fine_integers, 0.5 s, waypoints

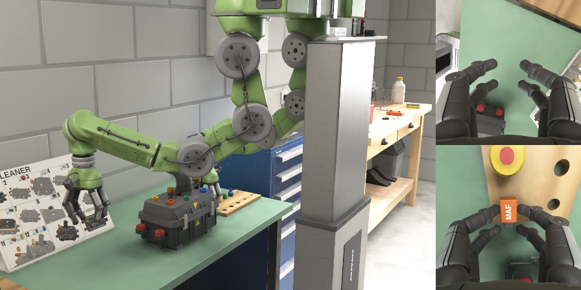R 497 -247 812, 0 0 -100, -100 1 0, 23, tips 18 -19 147, 18 20 146, -18 20 146, -18 -20 146. L 422 409 978, 0 0 -100, 95 31 0, 32, tips 18 24 146, 18 -24 147, -18 -24 147, -18 24 147. Base. Camera -584 1255 1480, 55 -80 -23, -82 -57 1
49726,-24728,81163,22109,-22255,34,2310,1843,-1868,14663,1842,2041,14630,-1842,1987,14629,-1842,-2004,14624,42195,40936,97780,18492,25368,-65,3237,1828,2405,14627,1842,-2431,14678,-1842,-2431,14686,-1842,2426,14654,0,0,0

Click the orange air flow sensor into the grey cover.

49693,-24733,81161,22111,-22257,41,233,1848,1049,13185,1842,-1923,12471,-1842,-1784,12665,-1842,1741,12648,42178,40941,97784,18493,25371,-62,3221,1828,2436,14632,1842,-2420,14683,-1842,-2470,14659,-1842,2468,14627,-5,-6,-5
